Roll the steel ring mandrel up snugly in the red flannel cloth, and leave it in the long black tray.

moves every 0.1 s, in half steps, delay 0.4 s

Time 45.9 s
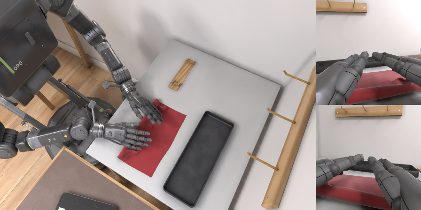C563 R471726335569565533571451449029t555604574i527643597m504653602r482645597l460623585e345713316 L473725341503564423422550539030t555396574i527356597m504346602r483355598l461377585e414709454

R492508503 L492510503
R485508508t499500500l499499501 L485508508l498501501
R476506514t497501500 L474506514
R467506520t496501500 L465506520l498502502
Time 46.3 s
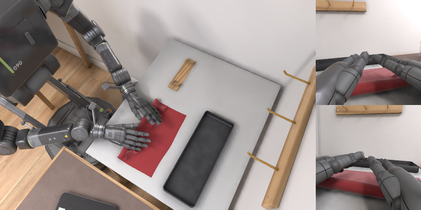C563 R470730336569564533570451449029t556604574i527643597m504653602r482645597l461623584e343714319 L472727341504564423423551539030t555396574i527356597m504346602r483355598l461377585e413709455

R463504522t499501500l499499502 L461508523
R461504525 L461506523l498503502
R461506525l499498503 L461506523l497503502
R463508524l498497504 L463504522l497502503
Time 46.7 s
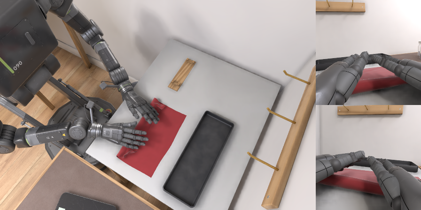C563 R467730338569565532571450450029t556604574i527643597m504653602r482645597l461624584e340714321 L469727343504565424423551539030t555396574i527356597m504346602r483355598l461376584e411709456

R467508520 L465506520
R470506517l498495505 L470506517
R489506506 L489508506l498505505
R509506494l497496503 L509508492
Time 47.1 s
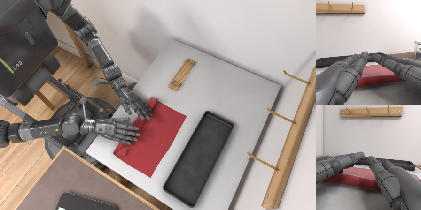C563 R459730342569565532570450450029t556604574i527643597m504653602r482645597l461625583e333714326 L461727348504564423423551539030t555396574i527356597m504346602r483355598l460377584e403708461

R528506483 L529506481l498505505
R537506478 L539506475l497504504
R543506475l497499501 L542506473
R543504475 L542506473
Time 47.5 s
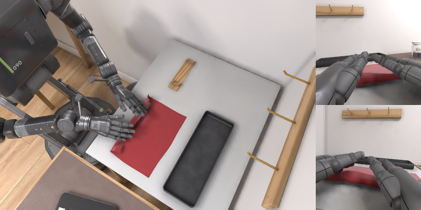C563 R455730345569565532570450450029t556604574i527643597m504653602r482645597l461622586e327713329 L457727351504564423423551539030t555396574i527356597m504346602r483355598l461376584e398707464

R542506473 L542506473
R542506473 L542506473l497503502
R542506473l499499501 L544506473
R543506475 L544506473
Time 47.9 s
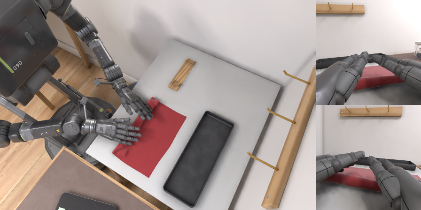C563 R462730341569565532570450450029t556604574i527643597m504653602r482645597l460622585e334714326 L464727346504564423423551539030t555396574i527356597m504346602r483355598l460378586e404708460

R539506475l500499501 L541506475l499500500
R535506478 L535506478
R522506486l500500501 L522506486l501499500
hold
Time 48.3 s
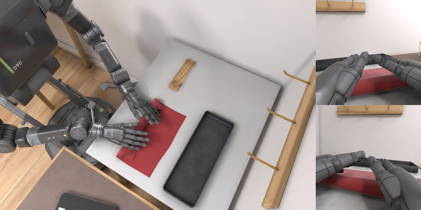C563 R470730336569565532570450450029t556604574i527643597m504653602r482645597l459622586e342714321 L473727341504564424423551539030t555396574i527356597m504346602r483355598l458380587e412709455

Rl501500500 L502508498l501499500
Rl501500500 Ll501499499
Rl501499501
R502504500l501501499 L502506498
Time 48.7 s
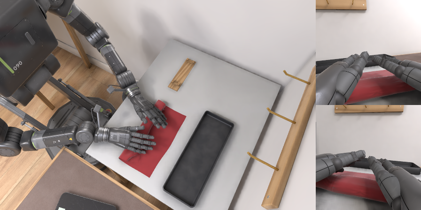C563 R475730333569565532571450449029t556604574i527643597m504653602r482645597l459622586e348713318 L478727338504565424423550539030t555396574i527356597m504346602r483355598l459379587e419709451

R500490500 L498496500497500505500l501499499
R495474505506500499500 L492484503497500507500
R482462513 L480476511497500507500
R465464522 L467472520497500505500
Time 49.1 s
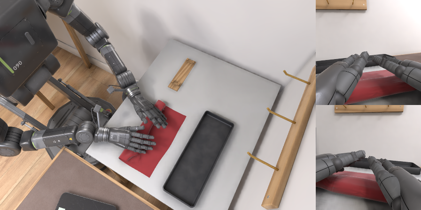C563 R475730333569565532571450449029t556604574i527643597m504653602r482645597l460622586e348713318 L478727338504565424423551539030t555396574i527356597m504346602r483355598l460378586e419709451

R456478525502498500500 L456484525
R456492525 L454494526
R468500517502500500500 L468502517
R487502508
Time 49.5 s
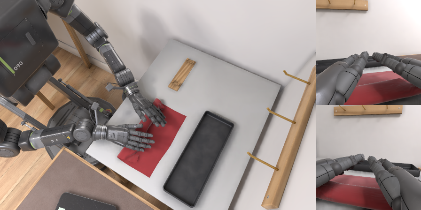C563 R473725334569564534570451448029t556604574i527643597m504653602r482645597l461623586e347713317 L476724339502564423421548538030t555396574i527356597m504346602r483355598l461377585e417709452

hold
hold
hold
hold
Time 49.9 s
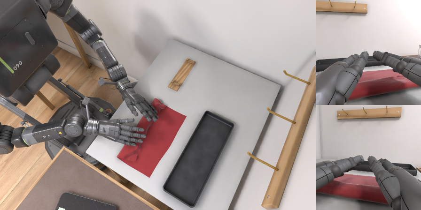C563 R465723339569564534570452448029t556604574i527643597m504653602r482645597l461623585e339714320 L468723343502563423421548538030t555396574i527356597m504346602r483355598l461377585e409709457

hold
R498502500
hold
hold
hold
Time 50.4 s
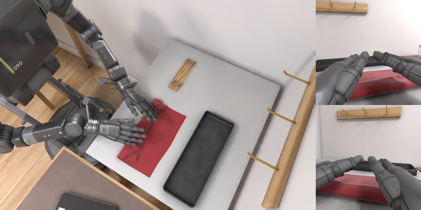C563 R466723339569564534570452448029t556604574i527643597m504653602r482645597l461623585e339714321 L469723343502563423421548538030t555396574i527356597m504346602r483355598l461377585e409709457

R502506498 L498504500
R504518497 L494516503
R504528497 L494526503
R502526498 L496524501
R500520498 L500518500
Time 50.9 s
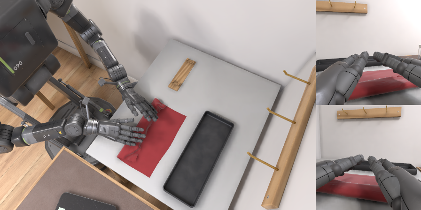C563 R466724339569564534570452448029t556604574i527643597m504653602r482645597l461623585e338714321 L469723343502563423421548538030t555396574i527356597m504346602r483355598l461377585e410709457

R500514500 L500514498l499501501
R506510497l499500500 L504510497l497502502
R513508492 L513506492l496503503
R524506486l498498501 L526506484l496504504
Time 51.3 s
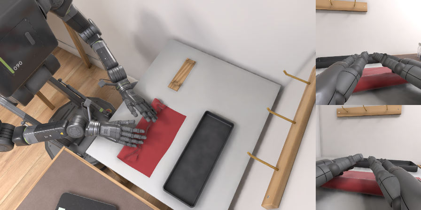C563 R466728339569564534570452448029t556604574i527643597m504653602r482645597l461623585e338714323 L468726344502563423421549538030t555396574i527356597m504346602r483355598l461376584e409709458

R535506478l498497502 L539506475l496504504
R542506473l497497502 L546508470
R546504472l497498502 L549508468l496503503
R546504472 L549508468
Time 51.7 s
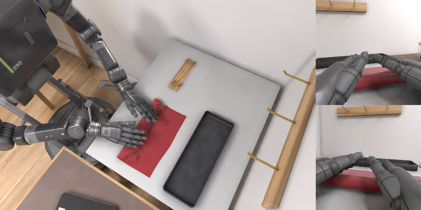C563 R467729338569564534570451448029t556604574i527643597m504653602r482645597l462625583e339714323 L469727344503563423422550538030t555396574i527356597m504346602r483355598l462375583e409709457

R546506472l498499502 L550506470l497503503
R544506473l499498503 L548506472
R541506475 L544506473
R531508481l500499502 L533508478
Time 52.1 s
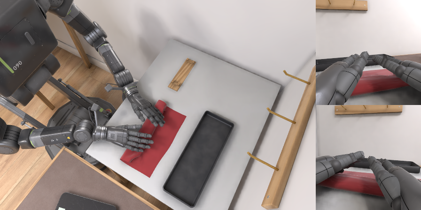C563 R474730334569564533570451449029t556604574i527643597m504653602r482645597l460623584e346714319 L477727339503564423422550538030t555396574i527356597m504346602r483355598l460377585e417709452

R518506489 L518510487l500500501
Rl500500499 Ll501499499
Rl500502498
R502508500l501501498 Ll502500500
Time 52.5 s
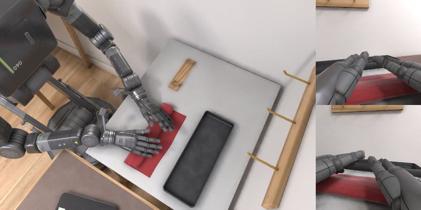C563 R482729329569564533570451449029t556604574i527643597m504653602r482645597l459622586e355712315 L486726333503564423422550538030t555396574i527356597m504346602r483355598l458380587e426707446

Ll501498497
R500502500l500501498 L498506498l501497495
R496488503l500502497 L494496501l500496495
R489474508l500503496 L485486505495502507500l499496494
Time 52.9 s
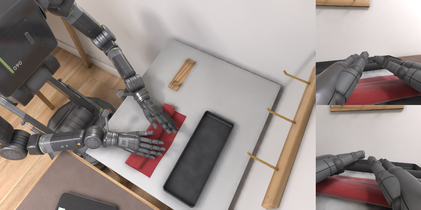C563 R484729327569564533570451449029t556604574i527643597m504653602r482645597l459621587e357712314 L488726332503564424422549538030t555396574i527356597m504346602r483355598l459380588e428707445

R474466516 L472478513l499497494
R459472523502498498500l499502497 L459478523l500500499
R454486526 L452490528
R461498523 L459498523l500501501
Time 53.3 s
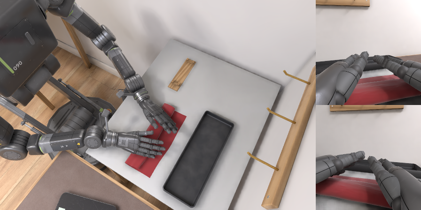C563 R484729328569565533571452448029t556604574i527643597m504653602r482645597l460621588e356712314 L488726332503565424422549538030t555396574i527356597m504346602r483355598l461379588e428707445

R478502514l500502497 L478502512500502500500l499497496
hold
hold
hold
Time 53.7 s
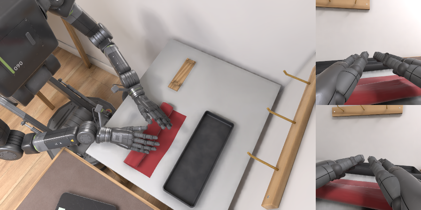C563 R478724332569564535571451448029t556604574i527643597m504653602r482645597l460621588e350713315 L481723336501563422421548538030t555396574i527356597m504346602r483355598l461380589e422708450

hold
R520496487498502500500 L520496489502498498500
R540494473 L539494477503498495500
R549498468498502500500 L548496472
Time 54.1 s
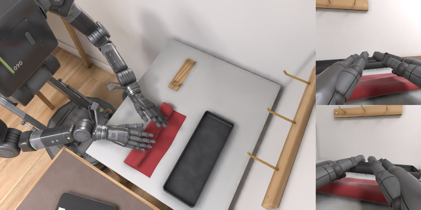C563 R475724333569563535570451448029t556604574i527643597m504653602r482645597l461621588e347713316 L478723337500563422421548539030t555396574i527356597m504346602r483355598l461379588e420708452

R540506473498500500500 L541504475502500498500l500501501
R522504486 L522504486l500498497
L507500495
hold
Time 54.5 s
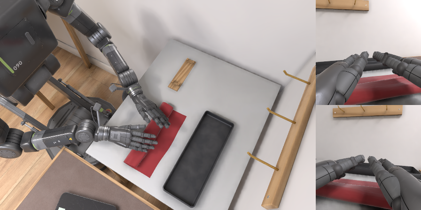C563 R479723331569564534570451448029t556604574i527643597m504653602r482645597l461621588e351713315 L482723335502564423421549538030t555396574i527356597m504346602r483355598l460379588e423708449

hold
hold
hold
hold
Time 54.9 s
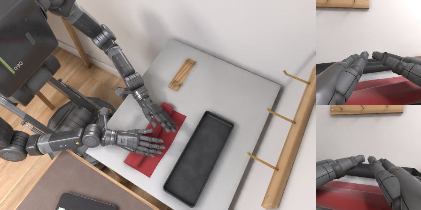C563 R484724328569564533570451449029t556604574i527643597m504653602r482645597l461621588e356712313 L487724332502564423422549539030t555396574i527356597m504346602r483355598l461380589e428707446

L498500500
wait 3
R500506498 L498504500
R500518498 L498514500
R500526500 L500520500
R498522500 L500520498
R498516500 L500514498
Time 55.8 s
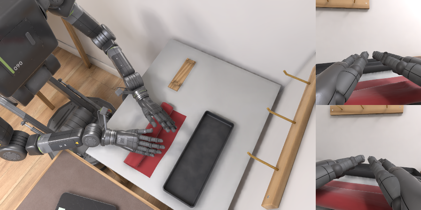C563 R484724328569564533570451449029t556604574i527643597m504653602r482645597l461621588e356712313 L487724332502564423422549539030t555396574i527356597m504346602r483355598l461379588e428707446

R500512500
R496508503 L494510501
R491506506 L487508506
R480504511l499503496 L476506512l500501501
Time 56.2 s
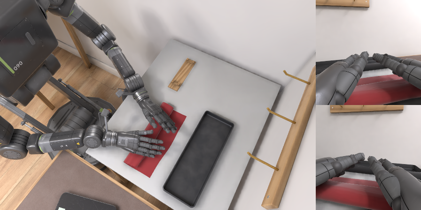C563 R484728328569564533570451449029t556604574i527643597m504653602r482645597l461621588e356712315 L487726332503564423422550539030t555396574i527356597m504346602r483355598l461379588e428707446

R468504517 L465506520l499498497
R459506523l499503495 L459506523
R457506525l499503495 L457504523l499496495
R457506525l499503495 L457506525l499497495
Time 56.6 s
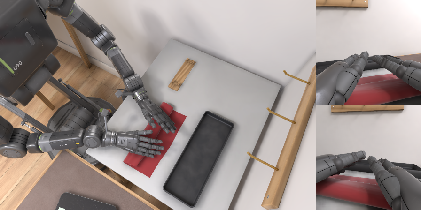C563 R483729328569564533570450449029t556604574i527643597m504653602r482645597l461621588e355712316 L486727333503565424423550539030t555396574i527356597m504346602r483355598l461379588e427707446

R459506525l499501496 L457506525
R461506523l498503494 L461506523
R465506520l498502494 L463506520l498497495
R474502514l499501497 L472508517l498500498
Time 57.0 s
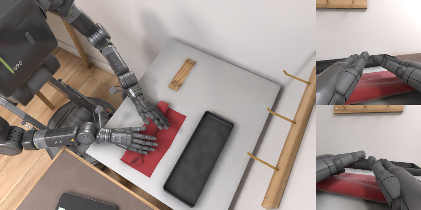C563 R476729332569564532570450449029t556604574i527643597m504653602r482645597l461623586e348714319 L479727337503565424423550539030t555396574i527356597m504346602r483355598l461379587e420709450

R487500508l500499501 L485506508l498500497
Rl500498503 Ll497500496
Rl500498504 Ll497499495
Rl500498504 Ll498499497
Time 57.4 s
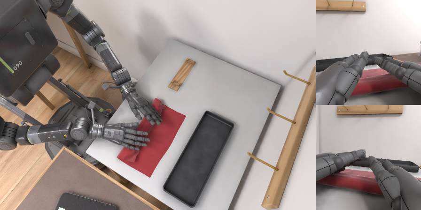C563 R468730337569565532570450449029t556604574i527643597m504653602r482645597l459626580e341714324 L472727342503565424423550539030t555396574i527356597m504346602r483355598l461377585e412709455

Ll499499498
R500492498500500502500 L500490500l501500500
R500478498l499497504 L502476500502500500500l501500501
R500454490497498509500l500497504 L509456505508500499500l501501503
